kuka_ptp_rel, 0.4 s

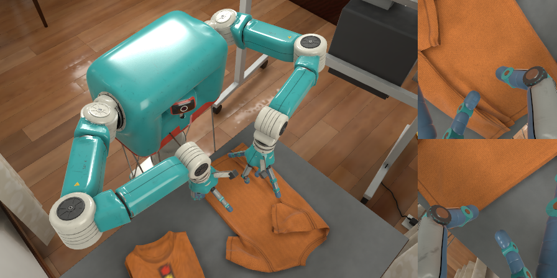R joints 90 69 -71 130 -79 74 -4, 363 -165 885, 3 23 -97, -9 -97 -23, 31, tips 0 -22 123, 92 0 112, 0 22 123, -96 0 108. L joints 102 29 -77 91 -80 73 -14, 438 -48 888, 2 -26 -97, -13 -96 25, 30, tips 0 22 123, 96 0 108, 0 -21 123, -96 0 108. Torso joints 315. Base. Camera 703 -545 1841, -39 44 -81, 75 66 0

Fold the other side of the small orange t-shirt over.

R: PTP_REL {A1 -0.44, A2 -0.16, A3 -1.00, A4 -10.37, A5 0.95, A6 5.27, A7 -12.81}
R: GRIP(31.6)
L: PTP_REL {A1 3.42, A2 -3.38, A3 -1.51, A4 6.12, A5 -0.15, A6 1.10, A7 9.42}
L: GRIP(29.8)
SET_torso({t1 -1.8})
